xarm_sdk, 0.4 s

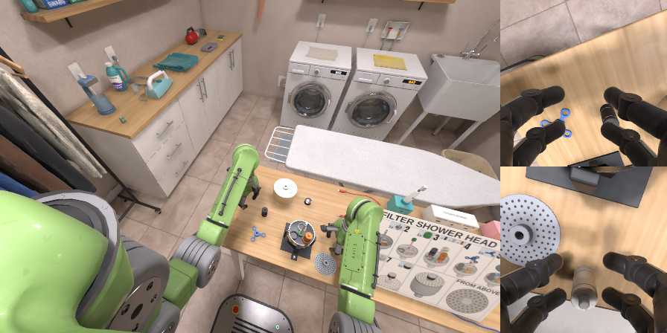R 446 -211 910, -1 0 -100, 96 27 -1, 35, tips 18 -26 147, 18 25 147, -18 25 146, -18 -25 146. L 478 164 988, 0 0 -100, 92 -39 0, 34, tips 18 25 147, 18 -25 146, -18 -25 146, -18 25 146. Base. Camera 106 24 1682, 60 20 -77, 32 -95 0
right.set_servo_cartesian([446.4, -211.4, 910.0, -179.7, -0.3, 105.4])
right.set_gripper_position(236)
right.move_thumb(18.4, -25.7, 146.8)
right.move_index(18.4, 25.4, 146.6)
right.move_middle(-18.4, 25.0, 146.5)
right.move_ring(-18.4, -24.9, 146.4)
left.set_servo_cartesian([477.7, 163.5, 988.5, -180.0, -0.1, 67.3])
left.set_gripper_position(231)
left.move_thumb(18.4, 25.4, 146.5)
left.move_index(18.4, -24.9, 146.2)
left.move_middle(-18.4, -24.9, 146.2)
left.move_ring(-18.4, 24.9, 146.2)
base.move(0.0, 0.0, 0.0)

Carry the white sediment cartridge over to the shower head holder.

right.set_servo_cartesian([446.2, -211.5, 909.7, -179.8, -0.2, 105.5])
right.set_gripper_position(182)
right.move_thumb(18.4, -20.7, 146.8)
right.move_index(18.4, 20.3, 146.6)
right.move_middle(-18.4, 20.0, 146.5)
right.move_ring(-18.4, -19.9, 146.4)
left.set_servo_cartesian([477.6, 163.8, 988.4, -180.0, -0.1, 67.3])
left.set_gripper_position(232)
left.move_thumb(18.4, 25.1, 147.2)
left.move_index(18.4, -25.3, 146.3)
left.move_middle(-18.4, -25.3, 146.3)
left.move_ring(-18.4, 25.3, 146.3)
base.move(0.0, 0.2, 0.0)
